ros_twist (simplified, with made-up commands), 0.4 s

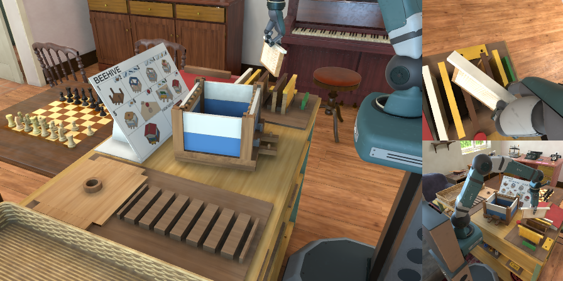R 535 -247 267, 52 30 -80, -69 -40 -60, 0, tips 21 77 98, 23 118 118, 5 40 64. Base. Camera 192 964 611, 35 -77 -53, -91 -42 0

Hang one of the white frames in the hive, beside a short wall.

twist: {linear: {x: -0.023, y: 0.051, z: 0.007}, angular: {x: 0.00, y: 0.01, z: 0.72}}
gripper: {position: 0.000}
thumb: {thumb_x: 0.000, thumb_y: 0.000, thumb_z: 0.000}
index: {index_x: 0.000, index_y: 0.000, index_z: 0.000}
middle: {middle_x: 0.000, middle_y: 0.000, middle_z: 0.000}
cmd_vel: {linear: {x: 0.000, y: 0.000}, angular: {z: 0.000}}
